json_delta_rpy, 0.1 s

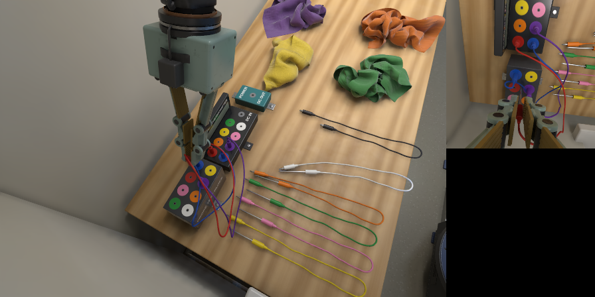R 1053 304 179, 0 42 -91, -100 0 0, 10. Base. Camera 825 453 615, 34 -36 -87, -87 -47 -14

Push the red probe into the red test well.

{"arm": {"position": {"x": 5.0, "y": 3.3, "z": 2.3}, "grip": 0.00}}
